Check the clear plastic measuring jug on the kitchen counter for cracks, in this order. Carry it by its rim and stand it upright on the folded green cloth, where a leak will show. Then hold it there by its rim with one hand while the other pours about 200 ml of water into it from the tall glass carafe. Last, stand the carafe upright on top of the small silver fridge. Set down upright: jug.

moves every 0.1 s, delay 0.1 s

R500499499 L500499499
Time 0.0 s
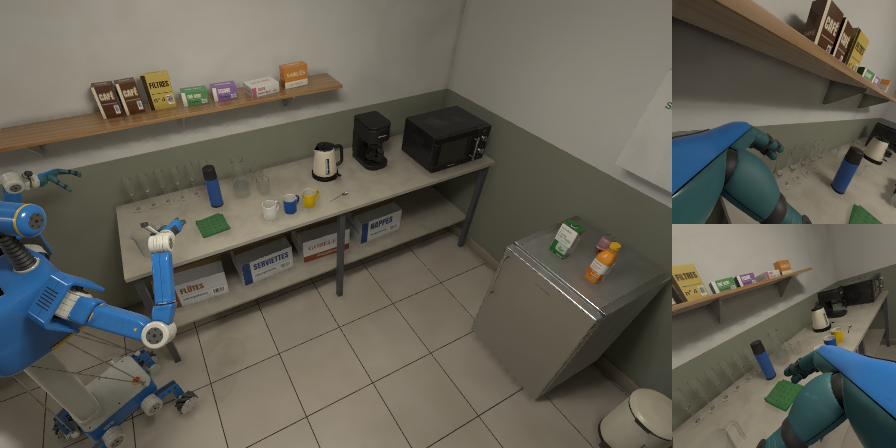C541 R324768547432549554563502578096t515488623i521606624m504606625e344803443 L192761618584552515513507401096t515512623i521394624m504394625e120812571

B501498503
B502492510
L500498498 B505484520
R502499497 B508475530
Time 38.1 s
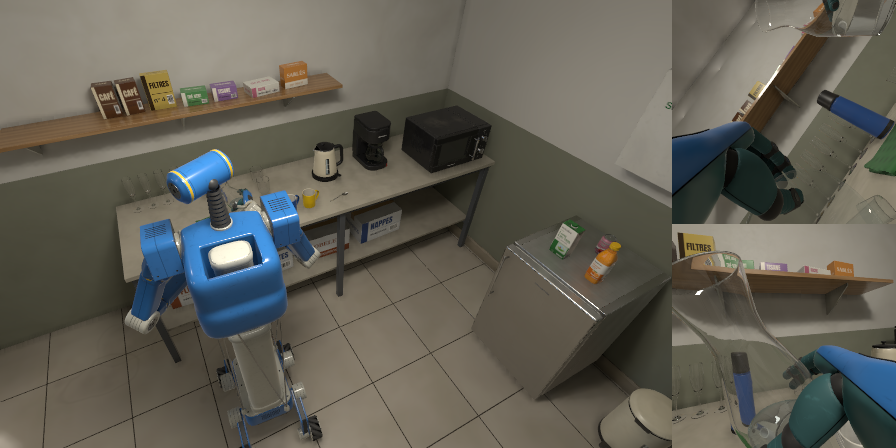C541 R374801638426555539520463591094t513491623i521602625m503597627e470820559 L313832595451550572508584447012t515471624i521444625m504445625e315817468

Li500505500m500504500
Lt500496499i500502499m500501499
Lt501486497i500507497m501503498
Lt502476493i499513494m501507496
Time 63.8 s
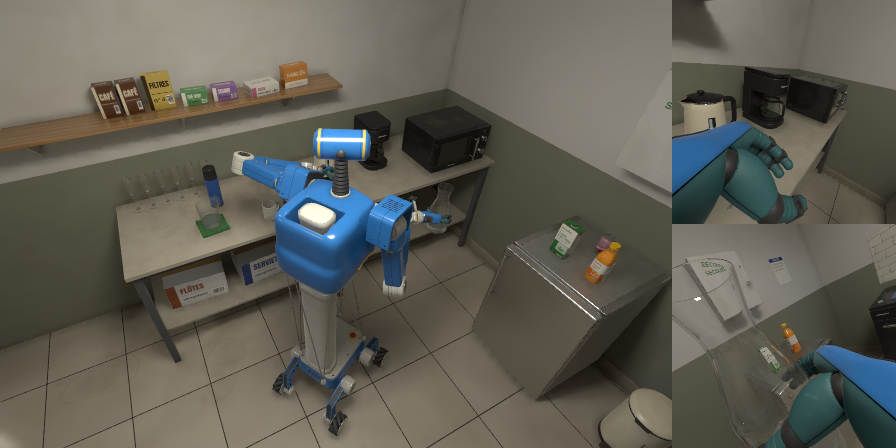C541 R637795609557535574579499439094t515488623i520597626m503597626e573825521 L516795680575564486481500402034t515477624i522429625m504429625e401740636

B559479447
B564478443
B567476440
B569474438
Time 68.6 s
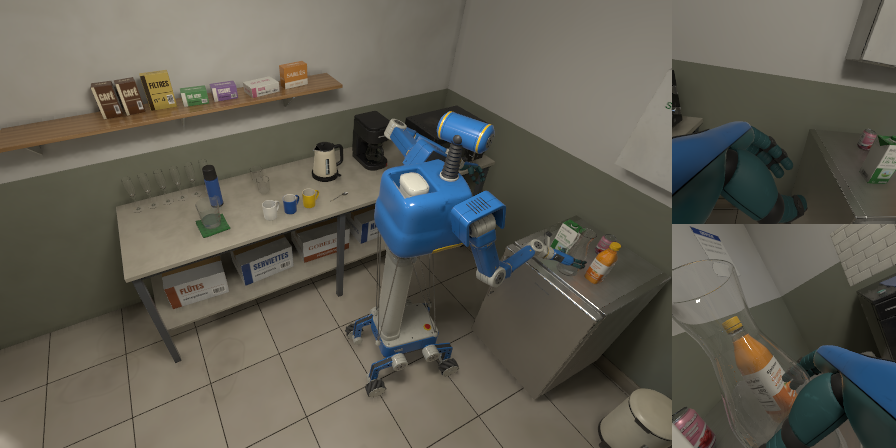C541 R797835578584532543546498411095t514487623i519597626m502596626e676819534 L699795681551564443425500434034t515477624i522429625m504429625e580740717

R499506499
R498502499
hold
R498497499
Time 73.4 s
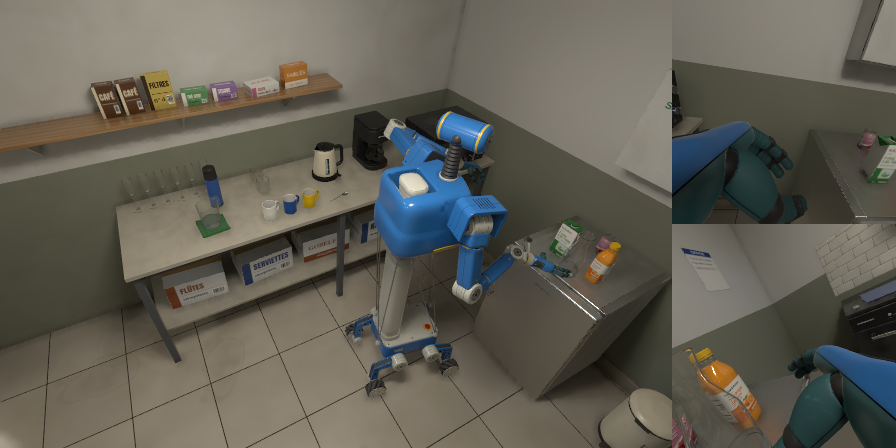C541 R765828561584532543546498411096t515479618i521615619m504615620e646824514 L699795681551564442425500434034t515477624i522429625m504429625e580740717

hold
hold
hold
hold
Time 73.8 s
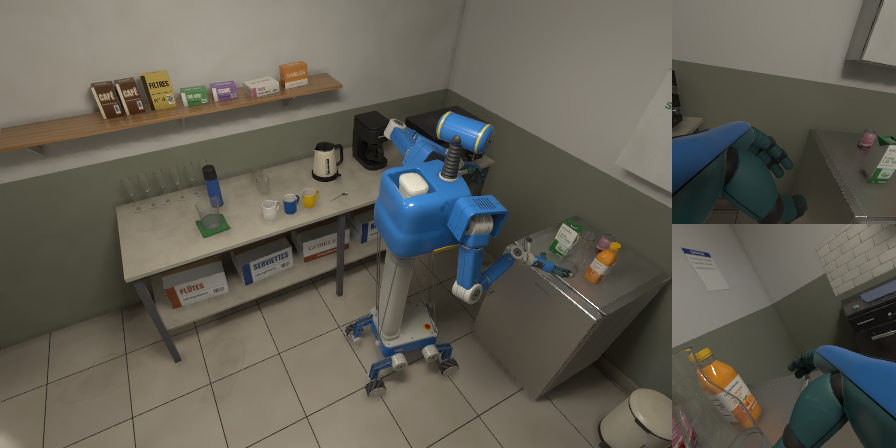C541 R765828561584532543546498411096t515479618i521615619m504615620e646824514 L699795681551564442425500434034t515477624i522429625m504429625e580740717

hold
hold
hold
hold
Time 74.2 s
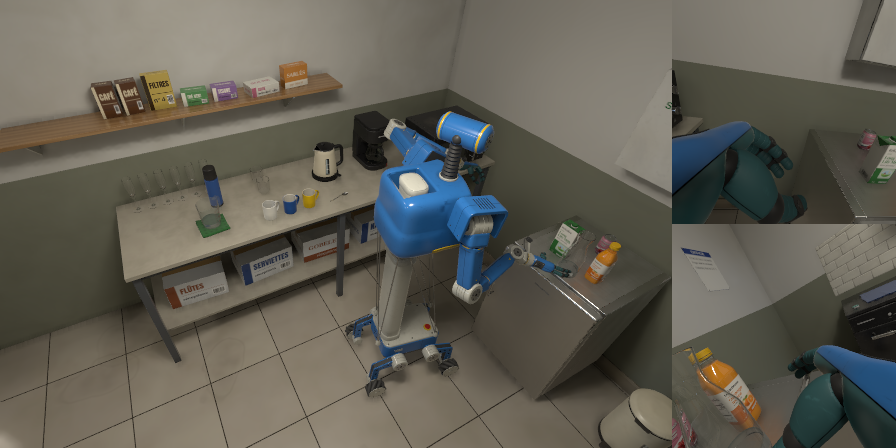C541 R765828561584532543546498411096t515479618i521615619m504615620e646824514 L699795681551564442425500434034t515477624i522429625m504429625e580740717

hold
hold
hold
hold
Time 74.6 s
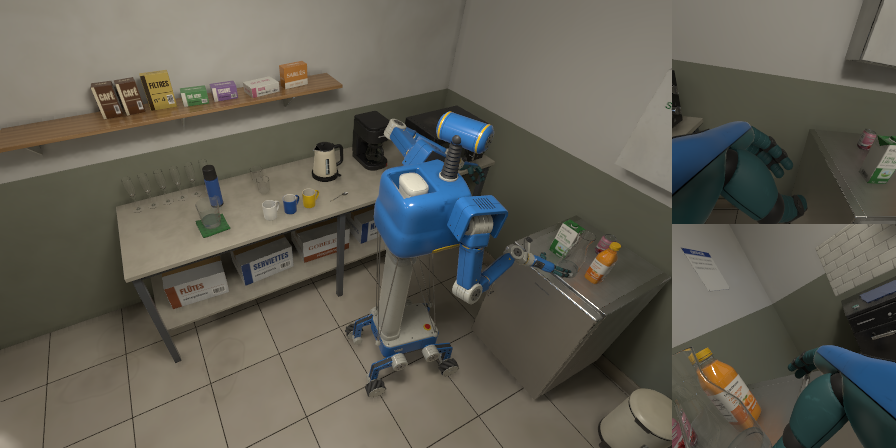C541 R765828561584532543546498411096t515479618i521615619m504615620e646824514 L699795681551564442425500434034t515477624i522429625m504429625e580740717

hold
hold
hold
hold
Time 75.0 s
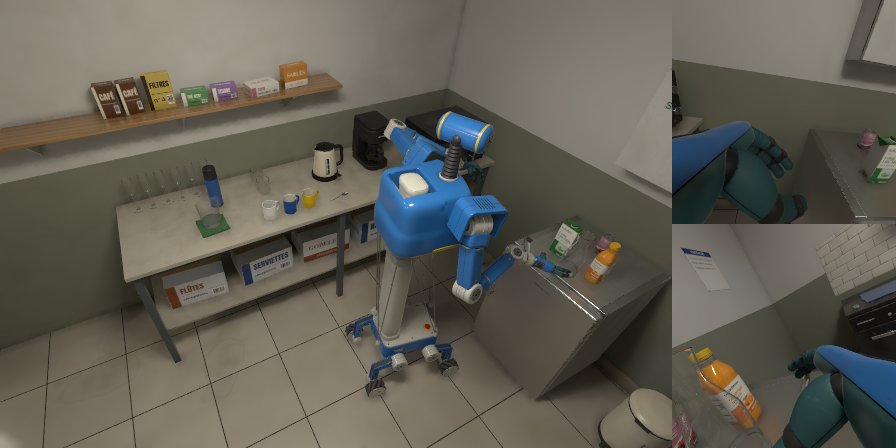C541 R765828561584532543546498411096t515479618i521615619m504615620e646824514 L699795681551564442425500434034t515477624i522429625m504429625e580740717

done
